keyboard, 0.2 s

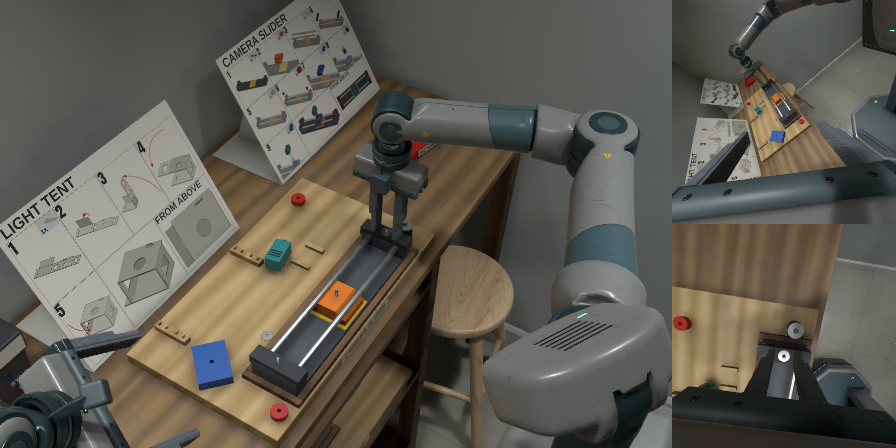R 100 1095 1113, 0 100 0, 85 0 -52, 35. L -211 830 569, 41 62 67, 55 41 -72, 128. Base. Camera 1983, 0 70 72, 100 0 0

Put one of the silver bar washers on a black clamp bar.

R> a1 r16 s2 q1
